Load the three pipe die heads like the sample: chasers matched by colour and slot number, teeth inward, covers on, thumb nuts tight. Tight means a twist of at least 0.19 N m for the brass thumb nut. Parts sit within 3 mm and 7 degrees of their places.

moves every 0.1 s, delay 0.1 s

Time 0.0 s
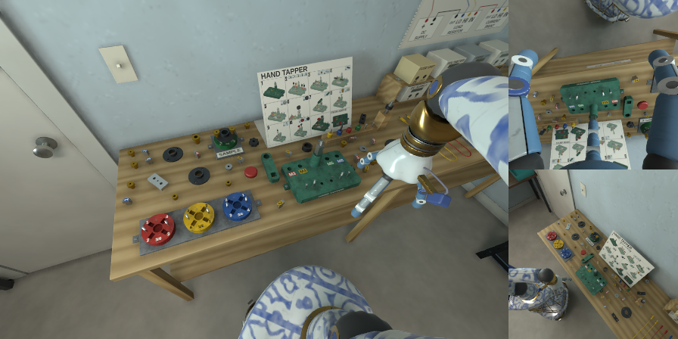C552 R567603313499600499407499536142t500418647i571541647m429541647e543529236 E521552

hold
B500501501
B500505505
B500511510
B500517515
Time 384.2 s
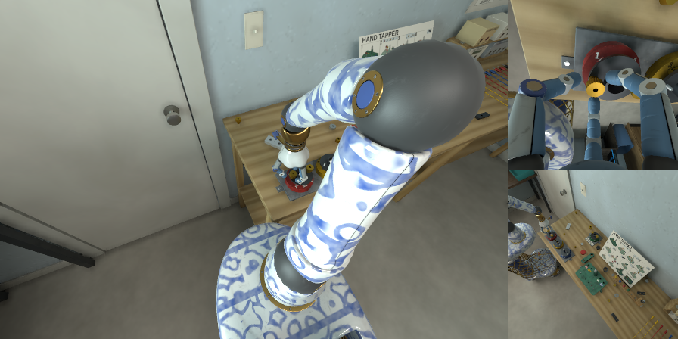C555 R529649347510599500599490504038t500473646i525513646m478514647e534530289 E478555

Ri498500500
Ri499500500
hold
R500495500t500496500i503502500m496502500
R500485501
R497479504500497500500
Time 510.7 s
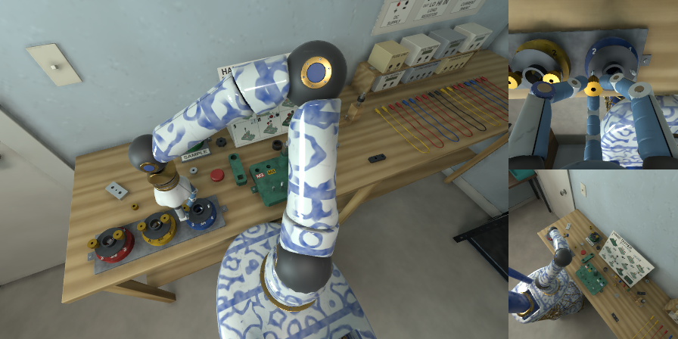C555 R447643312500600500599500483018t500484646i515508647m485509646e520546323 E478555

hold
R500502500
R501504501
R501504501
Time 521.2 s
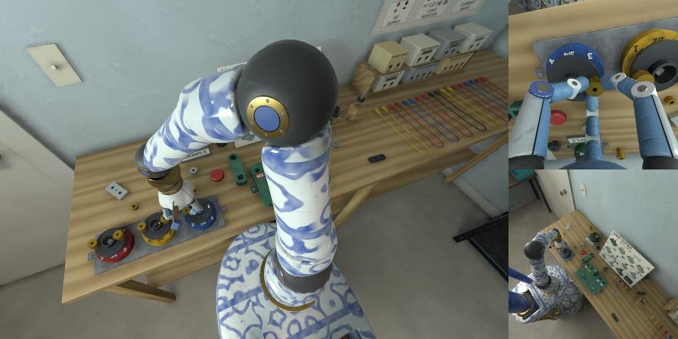C555 R447648313500600500408500538018t500485644i516509645m485507644e506532292 E478555

R500500498500555501500
R499500498500556501500i469483477m530487479
R499500499499556501500
R499500499499556500500
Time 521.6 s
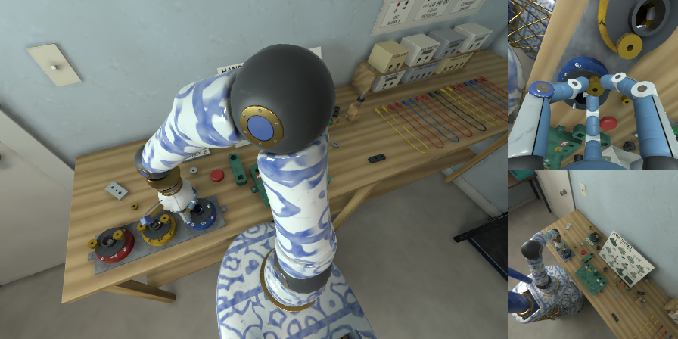C555 R447648312500600500466500594017t500485644i516510645m485508644e504531289 E478555

R499500499500556500500
R499500499500555500500
R499499499500556501500
R499500500500556501500
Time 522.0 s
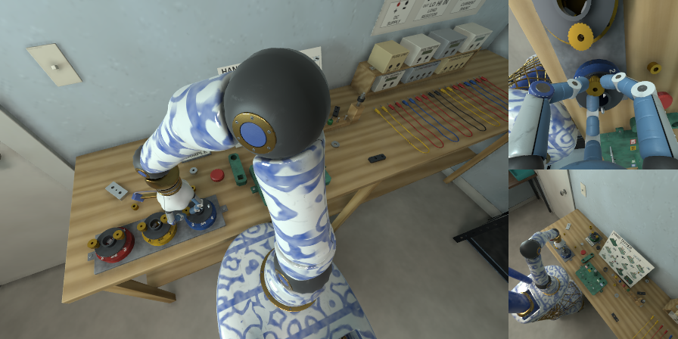C555 R447648312500600500536500593017t500485644i516509645m485508644e503531288 E478555

R499500500500555501500
R499500500500556500500t500519489i468483476m530488479
R499500500499556500500
R499500500500556501500
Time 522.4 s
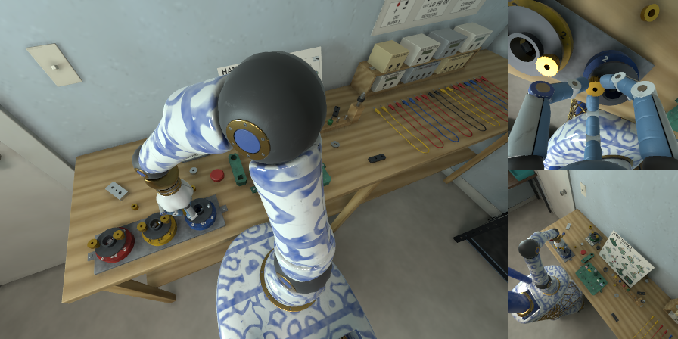C555 R446648312500600500597500526017t500485644i517509645m486508644e502531286 E478555

R500500500500543501500
R500499500500522500500
hold
Rt500517491i469486480m527489483
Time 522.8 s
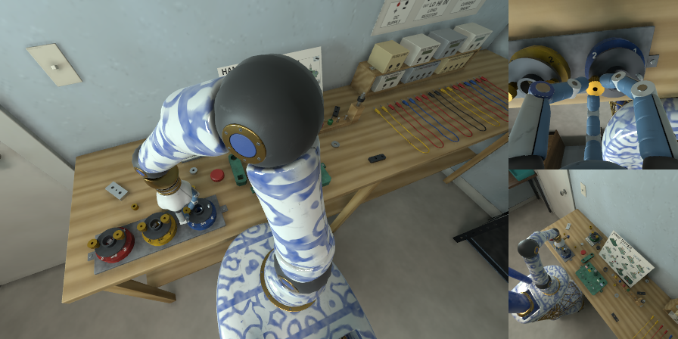C555 R446648313500600500597500476017t500485644i517508645m486508644e501531285 E478555

Rt500512495i475490486m521493489
Rt500506497i487495494m511496495
R500499500500499500500t500500499i500499500m501500500
R500499500500498500500t500499500i501500500m500500499
R500499500500496500500t500499499m499500499
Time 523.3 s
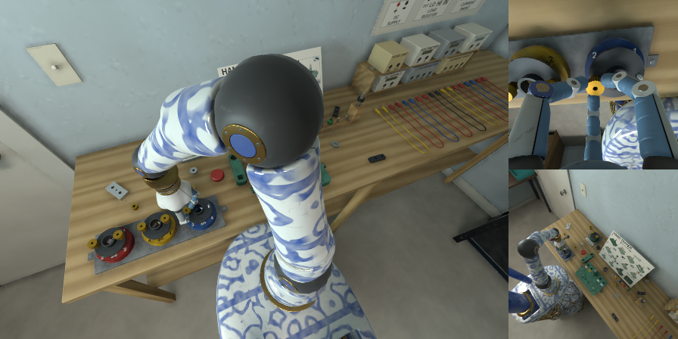C555 R446648313500600500597500477021t500483644i519510646m485509645e501531285 E478555

R500499500500492500500t500499499i501500499m499501499
R500499500500485500500t500498500i501500499m498501500
R500499500500472500500t500498500
R501499499500456500500m499501500
